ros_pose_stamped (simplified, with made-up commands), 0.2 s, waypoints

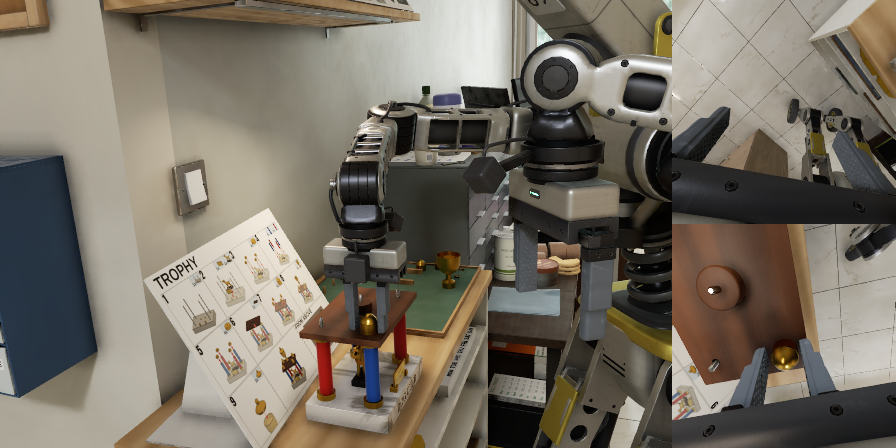R 461 30 166, 0 -1 -100, -85 53 0, 33. L 342 344 305, 0 0 -100, 0 -100 0, 110. Base. Camera 629 843 535, -15 -96 -25, -98 17 -6
right_pose: {position: {x: 0.4607, y: 0.0302, z: 0.1663}, orientation: {x: 0.486, y: -0.874, z: 0.003, w: 0.001}}
right_gripper: {position: 0.0335}
left_pose: {position: {x: 0.3421, y: 0.3437, z: 0.3048}, orientation: {x: 1.000, y: 0.001, z: 0.000, w: 0.000}}
left_gripper: {position: 0.1100}
base: {forward: 0.0000, left: 0.0000, turn_left: 0.000}

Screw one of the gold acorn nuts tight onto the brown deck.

right_pose: {position: {x: 0.4607, y: 0.0302, z: 0.1664}, orientation: {x: 0.392, y: -0.920, z: -0.001, w: 0.000}}
right_gripper: {position: 0.0215}
left_pose: {position: {x: 0.3418, y: 0.3437, z: 0.3049}, orientation: {x: 1.000, y: 0.001, z: 0.000, w: 0.000}}
